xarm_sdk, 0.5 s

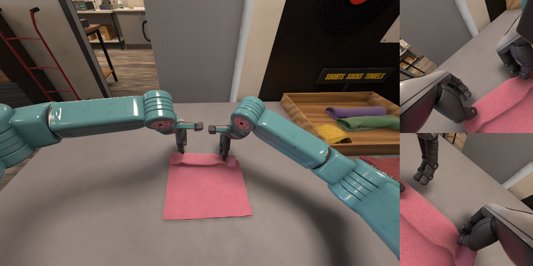R 549 -86 839, -28 9 -95, 96 1 -28, 0, tips 15 35 125, 21 49 125, 4 50 126. L 549 60 883, -13 -9 -99, -99 -2 13, 26, tips 15 -26 124, 21 -67 125, 4 -67 125. Base. Head 0 43. Camera 185 0 1285, 73 0 -68, 0 -100 0
right.set_servo_cartesian([549.4, -85.9, 839.2, -163.4, -5.3, 89.0])
right.set_gripper_position(0)
right.move_thumb(15.3, 34.6, 124.7)
right.move_index(21.4, 48.8, 125.1)
right.move_middle(3.7, 49.5, 126.4)
left.set_servo_cartesian([549.2, 59.7, 883.3, 172.5, -5.2, -88.3])
left.set_gripper_position(229)
left.move_thumb(14.8, -26.3, 124.0)
left.move_index(20.8, -67.1, 125.1)
left.move_middle(4.0, -67.3, 125.3)
base.move(0.0, 0.0, 0.0)
head.move(0.0, 42.9)

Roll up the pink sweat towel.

right.set_servo_cartesian([549.4, -85.9, 838.6, -163.4, -5.3, 89.0])
right.move_thumb(18.9, 69.3, 108.4)
right.move_index(19.1, 28.8, 115.0)
right.move_middle(5.2, 36.3, 119.1)
left.set_servo_cartesian([551.4, 59.2, 879.6, 172.0, -5.2, -88.2])
left.move_thumb(14.9, -26.3, 124.0)
left.move_index(20.9, -68.1, 125.1)
